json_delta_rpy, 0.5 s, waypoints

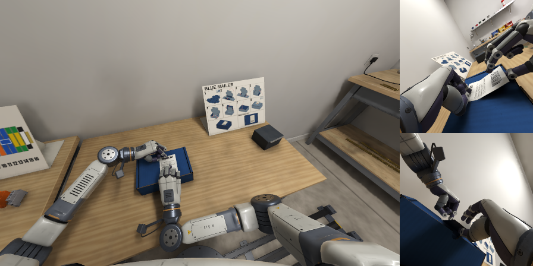R 416 130 104, 92 7 -39, 38 14 92, 18, tips 16 30 125, 24 62 126, 7 62 125, -10 40 66, -22 39 59. L 500 165 83, 16 -57 -80, -44 69 -58, 0, tips 21 -44 80, 17 -49 125, 6 -44 74, -10 -40 66, -22 -39 60. Base. Head 0 45. Camera 132 0 615, 71 0 -71, 0 -100 0

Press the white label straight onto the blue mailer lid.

{"right": {"position": {"x": -0.1, "y": -60.0, "z": 20.0}, "rotation": {"roll": 0.1, "pitch": -0.1, "yaw": 0.0}, "grip": 0.15, "thumb": {"thumb_x": -2.0, "thumb_y": 3.3, "thumb_z": -1.0}, "index": {"index_x": 0.0, "index_y": -0.1, "index_z": 0.0}, "middle": {"middle_x": 0.0, "middle_y": 0.1, "middle_z": 0.0}, "ring": {"ring_x": -0.1, "ring_y": 0.0, "ring_z": -0.1}, "little": {"little_x": 0.1, "little_y": -0.4, "little_z": -0.5}}, "left": {"position": {"x": -4.0, "y": -4.0, "z": 8.0}, "rotation": {"roll": 0.4, "pitch": 0.6, "yaw": 0.7}, "thumb": {"thumb_x": -0.5, "thumb_y": 0.0, "thumb_z": -0.5}, "index": {"index_x": 1.0, "index_y": 3.3, "index_z": -0.9}, "middle": {"middle_x": -0.1, "middle_y": -0.2, "middle_z": -0.4}, "ring": {"ring_x": 0.2, "ring_y": 0.3, "ring_z": 0.5}, "little": {"little_x": -0.5, "little_y": 0.6, "little_z": 0.5}}, "base": {"forward": 0.0, "left": -0.8, "turn_left": 0.0}, "head": {"pan": -0.7, "tilt": -0.2}}
